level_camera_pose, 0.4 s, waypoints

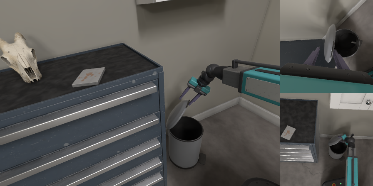R 238 599 779, -45 87 22, 78 50 -38, 60. Camera 1222, -7 54 84, 99 12 0
R559650445455587522578550462060

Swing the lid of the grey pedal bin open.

R545645452465592517583539460036
